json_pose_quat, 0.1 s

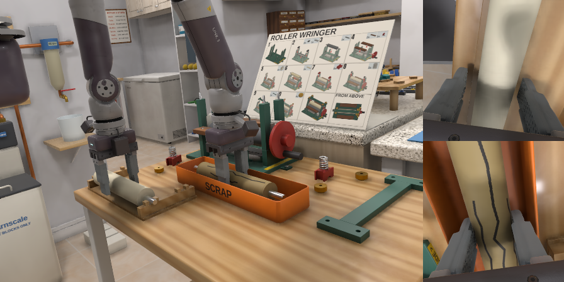R 515 -193 33, 0 0 -100, -98 22 0, 43. L 372 27 39, -1 0 -100, 98 -17 -1, 62. Base. Camera -75 -646 324, 73 63 -26, 63 -77 -10
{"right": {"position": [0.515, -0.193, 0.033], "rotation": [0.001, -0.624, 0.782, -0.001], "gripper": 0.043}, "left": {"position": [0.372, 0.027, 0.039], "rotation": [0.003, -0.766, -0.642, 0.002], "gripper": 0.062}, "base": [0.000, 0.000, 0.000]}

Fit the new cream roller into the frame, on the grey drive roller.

{"right": {"position": [0.514, -0.193, 0.030], "rotation": [0.003, -0.624, 0.782, -0.002], "gripper": 0.032}, "left": {"position": [0.373, 0.028, 0.036], "rotation": [0.004, -0.766, -0.642, 0.002], "gripper": 0.022}}
